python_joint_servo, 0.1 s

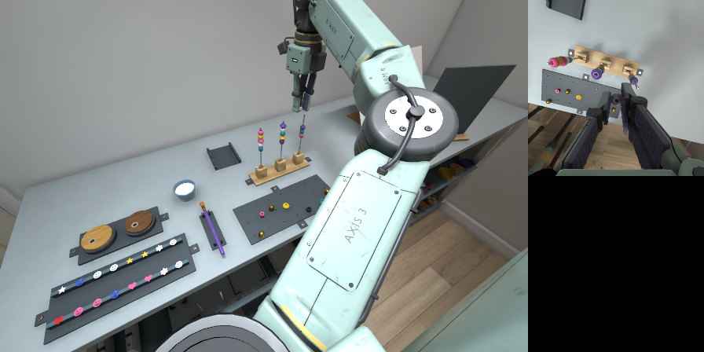R joints 73 114 -81 59 -72 109 -25, 683 -387 241, 0 1 -100, 28 -96 -1, 14. Torso joints 618. Base. Head -28 45. Camera 228 -38 524, 63 -33 -71, -46 -89 0
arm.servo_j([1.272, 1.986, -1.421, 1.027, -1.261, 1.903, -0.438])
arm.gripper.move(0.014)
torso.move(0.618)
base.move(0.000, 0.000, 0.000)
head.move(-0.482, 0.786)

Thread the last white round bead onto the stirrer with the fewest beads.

arm.servo_j([1.197, 1.981, -1.468, 0.859, -1.318, 1.906, -0.562])
arm.gripper.move(0.009)
